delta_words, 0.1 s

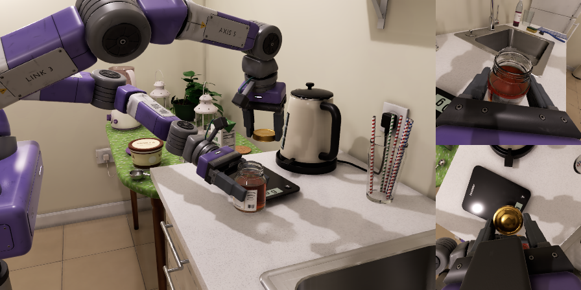R 109 280 840, 12 96 27, 91 0 -41, 58. L 73 365 725, 72 26 -64, -67 0 -75, 70. Camera 453, 0 35 94, 100 0 0

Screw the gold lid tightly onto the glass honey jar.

R left 24 up 9 away 10 ccw 14 close 18 L left 13 up 1 away 50 cw 4 tipright 1 close 21
